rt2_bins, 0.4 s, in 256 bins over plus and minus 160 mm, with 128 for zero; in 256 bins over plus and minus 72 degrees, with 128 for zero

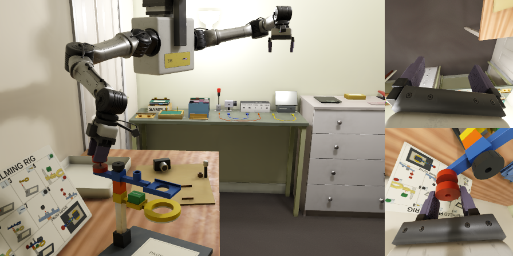R 372 -761 317, -13 -30 -94, 94 -34 -2, 46. L 522 280 592, 4 -7 -100, -97 -25 -2, 94. Base. Camera 1199 -1383 691, -57 77 -28, 81 59 0

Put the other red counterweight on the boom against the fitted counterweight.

0 128 128 115 128 128 128 152 128 128 128 128 128 128 0 128 128 128
